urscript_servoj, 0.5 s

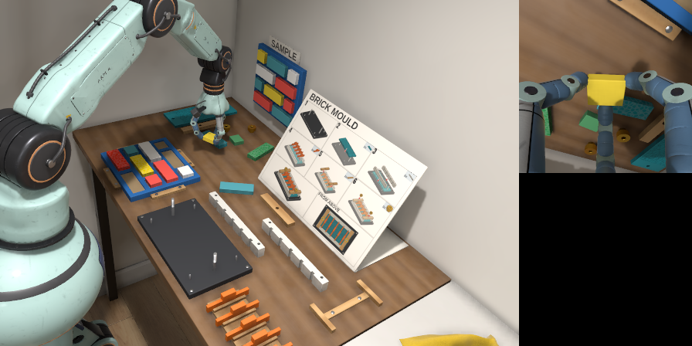R joints -27 49 76 -4 49 -58, 527 275 69, 0 -1 -100, 5 100 -1, 40, tips 0 -29 147, 25 17 147, -21 12 145. Torso joints 292. Base. Camera -111 -809 844, 50 64 -58, 83 -56 9
servoj([-0.4679, 0.8615, 1.3254, -0.0750, 0.8579, -1.0110])
rq_move(183)
set_thumb([0.000, -0.029, 0.147])
set_index([0.025, 0.017, 0.147])
set_middle([-0.021, 0.012, 0.145])
set_torso([0.292])
set_base([0.000, 0.000, 0.0000])

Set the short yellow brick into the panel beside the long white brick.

servoj([-0.6453, 0.7794, 1.5253, -0.1077, 0.7560, -0.4523])
rq_move(211)
set_thumb([0.000, -0.024, 0.145])
set_index([0.020, 0.010, 0.145])
set_middle([-0.020, 0.011, 0.145])
set_base([0.000, 0.000, -0.0001])
